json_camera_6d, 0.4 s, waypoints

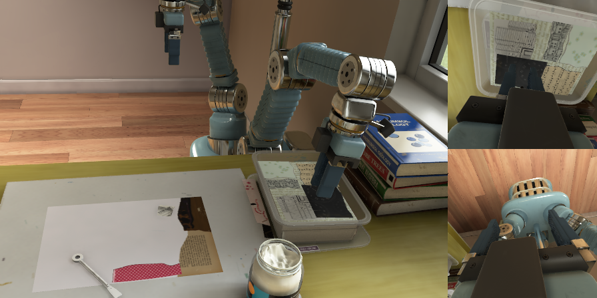R -147 -268 1249, -8 86 51, -21 -51 83, 94. L 188 69 846, -22 85 48, -11 -51 85, 26. Camera 1295, 8 -86 -51
{"right": {"position": [-0.147, -0.268, 1.249], "rotation": [-0.974, 0.044, -0.224, -0.214, -0.511, 0.832], "gripper": 0.094}, "left": {"position": [0.188, 0.069, 0.846], "rotation": [-0.969, -0.131, -0.210, -0.114, -0.515, 0.850], "gripper": 0.026}}

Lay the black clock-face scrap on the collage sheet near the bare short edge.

{"right": {"position": [-0.147, -0.268, 1.249], "rotation": [-0.973, 0.042, -0.225, -0.215, -0.511, 0.833], "gripper": 0.094}, "left": {"position": [0.192, 0.089, 0.857], "rotation": [-0.970, -0.126, -0.208, -0.115, -0.514, 0.850], "gripper": 0.026}}
